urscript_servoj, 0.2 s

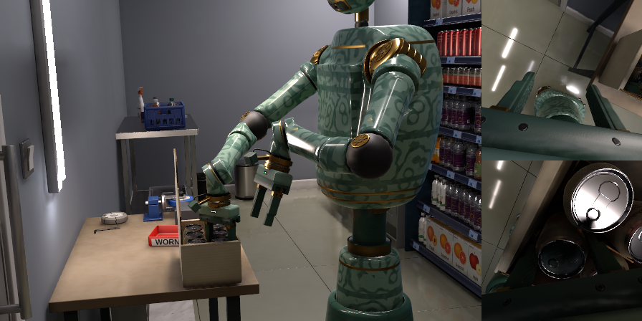R joints 56 5 -88 63 83 -85 44, 437 -11 890, 0 2 -100, 67 -74 -2, 65. L joints 42 47 -69 129 72 -115 121, 361 190 1026, 34 5 -94, 18 -98 1, 73. Torso joints 499. Base. Camera 651 1542 1417, -17 -97 -18, -98 18 -4
servoj([0.9742, 0.0957, -1.5332, 1.0955, 1.4564, -1.4907, 0.7640]) # right
rq_move(103) # right
servoj([0.7305, 0.8122, -1.2058, 2.2560, 1.2533, -2.0032, 2.1135]) # left
rq_move(85) # left
set_torso([0.499])
set_base([0.000, 0.000, 0.0000])

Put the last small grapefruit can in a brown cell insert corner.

servoj([0.9885, 0.1124, -1.5296, 1.1402, 1.4747, -1.5218, 0.7954]) # right
rq_move(72) # right
servoj([0.7648, 0.8053, -1.1964, 2.2240, 1.2648, -1.9622, 1.9573]) # left
rq_move(112) # left
set_base([0.000, 0.000, 0.0005])
